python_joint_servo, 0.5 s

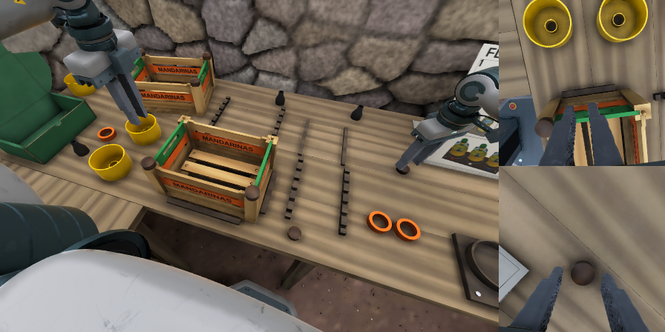R joints 83 39 -87 85 -95 88 7, 680 -256 40, 0 0 -100, -65 76 0, 52. L joints 114 84 -94 131 -75 103 -36, 385 440 215, 0 0 -100, 100 9 0, 18. Torso joints 683. Base. Head 24 53. Camera 122 31 560, 54 24 -80, 40 -92 0
right.servo_j([1.448, 0.673, -1.525, 1.491, -1.665, 1.529, 0.115])
right.gripper.move(0.052)
left.servo_j([1.994, 1.463, -1.640, 2.283, -1.307, 1.805, -0.626])
left.gripper.move(0.018)
torso.move(0.683)
base.move(0.000, 0.000, 0.000)
head.move(0.412, 0.932)

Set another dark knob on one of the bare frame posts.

right.servo_j([1.412, 0.668, -1.534, 1.482, -1.689, 1.494, 0.113])
